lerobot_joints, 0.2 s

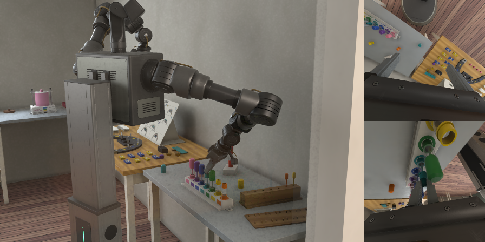R joints 58 61 -95 121 -45 -4 38, 330 -237 121, -9 54 -84, -99 -16 0, 12. L joints 136 28 -93 138 -69 41 -154, 331 159 501, 0 0 -100, 0 100 0, 110. Torso joints 924. Base. Camera -1040 -1374 734, 71 67 -21, 68 -73 -2
{"right_j1.pos": 58.4, "right_j2.pos": 61.5, "right_j3.pos": -94.6, "right_j4.pos": 121.0, "right_j5.pos": -45.5, "right_j6.pos": -4.2, "right_j7.pos": 38.4, "right_grip.pos": 11, "left_j1.pos": 136.4, "left_j2.pos": 28.0, "left_j3.pos": -93.4, "left_j4.pos": 137.6, "left_j5.pos": -69.1, "left_j6.pos": 40.7, "left_j7.pos": -153.8, "left_grip.pos": 100, "t1.pos": 923.7, "forward.pos": 0.0, "left.pos": 0.0, "turn_left.pos": 0.0}

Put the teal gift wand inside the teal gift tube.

{"right_j1.pos": 58.8, "right_j2.pos": 61.5, "right_j3.pos": -95.4, "right_j4.pos": 121.0, "right_j5.pos": -44.9, "right_j6.pos": -4.3, "right_j7.pos": 38.2, "right_grip.pos": 9, "left_j1.pos": 136.5, "left_j2.pos": 28.0, "left_j3.pos": -93.4, "left_j4.pos": 137.6, "left_j5.pos": -69.1, "left_j6.pos": 40.8, "left_j7.pos": -153.8, "left_grip.pos": 100, "t1.pos": 923.5, "forward.pos": 0.0, "left.pos": 0.0, "turn_left.pos": 0.0}
